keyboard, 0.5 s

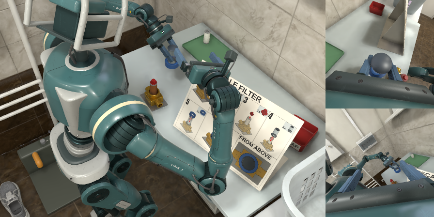R 100 686 794, -30 12 95, 91 33 25, 110. L 52 949 1093, 58 68 -45, -61 0 -79, 40. Base. Camera 1134, 0 76 65, 100 0 0

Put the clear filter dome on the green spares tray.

L> d82 f20 w91 k1 q15 x10
